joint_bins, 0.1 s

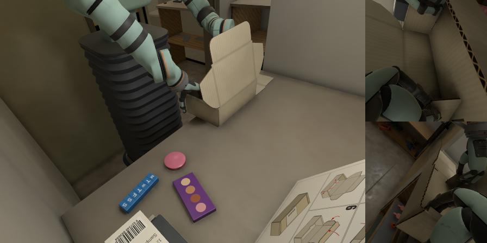R joints 93 24 -134 79 18 16 69, 453 -37 874, -1 -5 -100, 14 99 -5, 55, tips 13 8 104, 17 74 105, 4 77 105. L joints 22 25 -30 95 35 -62 -6, 516 153 884, 41 28 -87, -60 80 -2, 0, tips 13 -28 104, 17 -37 104, 4 -39 104. Torso joints 357. Base. Camera 898 -399 1286, -63 44 -63, 65 75 -12

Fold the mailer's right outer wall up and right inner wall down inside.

136 131 127 135 129 128 130 168 128 128 128 128 128 128 128 127 128 128 128 128 128 128 128 128 0 128 128 128 128 128 128 128 128 128 128 128 128 128
